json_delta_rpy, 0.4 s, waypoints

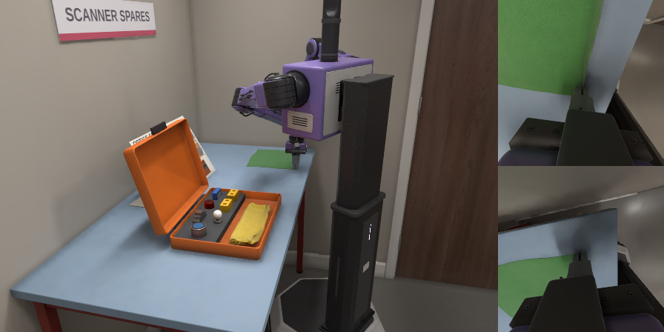R 427 -359 813, 0 0 -100, -87 -49 0, 2. L 301 -151 813, 0 0 -100, -87 -49 0, 2. Base. Camera -697 1153 1453, 66 -66 -36, -71 -70 -2

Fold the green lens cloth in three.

{"right": {"position": {"x": 29.9, "y": 16.0, "z": 35.2}, "rotation": {"roll": 0.1, "pitch": 0.2, "yaw": 0.0}, "grip": 0.00}, "left": {"position": {"x": 30.8, "y": 16.5, "z": 35.2}, "rotation": {"roll": 0.2, "pitch": 0.1, "yaw": 0.0}, "grip": 0.00}}
